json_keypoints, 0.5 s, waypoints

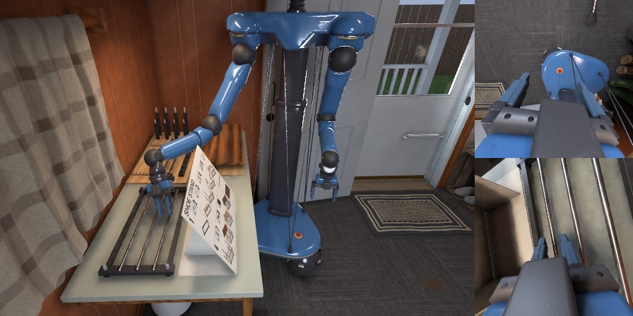R 664 -381 833, 46 37 -81, 26 -93 -27, 29. L 232 231 713, 0 0 -100, 10 -100 0, 94. Base. Camera 1357 120 1549, -83 -24 -50, -28 96 -1
{"right": {"points": [609.1, -424.6, 929.6, 657.8, -357.7, 839.3, 670.7, -403.6, 825.8]}, "left": {"points": [232.5, 231.1, 832.5, 237.7, 174.4, 712.5, 226.5, 287.8, 712.5]}, "base": [0.0, 0.0, 0.000]}

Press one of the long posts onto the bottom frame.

{"right": {"points": [468.3, -463.4, 967.4, 539.3, -434.7, 870.8, 523.7, -487.9, 860.1]}, "left": {"points": [232.0, 231.1, 832.6, 237.3, 174.4, 712.6, 226.1, 287.8, 712.7]}, "base": [-0.1, 0.0, 0.000]}
